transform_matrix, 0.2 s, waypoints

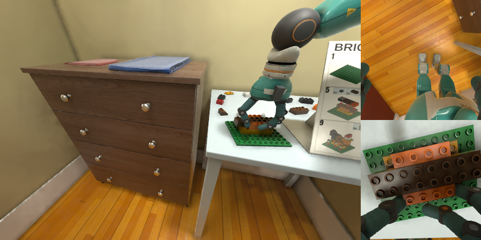R 215 -451 45, 0 -4 -100, -84 -54 2, 36, tips 0 -26 143, 12 47 146, -12 8 141. L 348 133 388, 0 0 -100, 0 -100 0, 126, tips 0 75 145, 12 -74 147, -12 -74 147. Base. Head -46 32. Camera 169 -63 257, 59 -61 -53, -72 -70 0
right matrix: 0.543 -0.840 -0.003 0.215 -0.839 -0.543 -0.041 -0.451 0.033 0.024 -0.999 0.045; gripper: 0.036; thumb: 0.000 -0.026 0.143; index: 0.012 0.047 0.146; middle: -0.012 0.008 0.141
left matrix: 1.000 0.000 -0.001 0.348 0.000 -1.000 0.001 0.133 -0.001 -0.001 -1.000 0.388; gripper: 0.126; thumb: 0.000 0.075 0.145; index: 0.012 -0.074 0.147; middle: -0.012 -0.074 0.147
base: 0.000 0.000 0.000
head: -0.799 0.561

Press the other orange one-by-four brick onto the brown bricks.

right matrix: 0.540 -0.841 -0.007 0.212 -0.841 -0.540 -0.039 -0.452 0.029 0.027 -0.999 0.036; gripper: 0.021; thumb: 0.000 0.000 0.133; index: 0.012 0.007 0.139; middle: -0.012 0.008 0.140
left matrix: 1.000 0.000 0.000 0.348 0.000 -1.000 -0.001 0.132 0.000 0.001 -1.000 0.389
base: 0.001 0.000 0.000
head: -0.797 0.561
